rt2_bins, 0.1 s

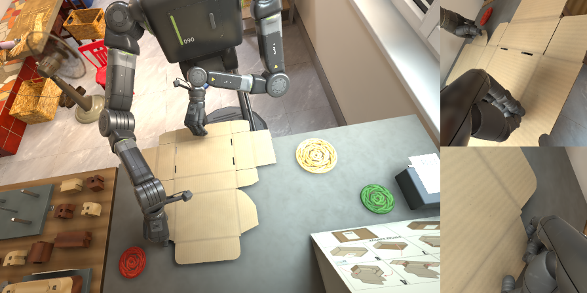R 598 -285 10, -29 -28 -91, 96 -8 -28, 29, tips 16 16 107, 16 77 107, 6 43 75, -10 40 66, -21 39 60. L 257 -105 19, 17 11 -98, -80 59 -8, 0, tips 13 -44 122, 22 -50 126, 4 -50 126, -12 -51 122, -28 -53 109. Base. Camera 789 24 802, -49 -7 -87, 18 97 -17

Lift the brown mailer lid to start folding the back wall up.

0 128 128 128 128 128 128 178 128 128 128 128 128 128 128 128 128 128 128 128 128 128 128 133 128 130 124 115 130 254 128 128 128 128 128 128 128 128 128 128 128 128 128 128 128 128 128 128
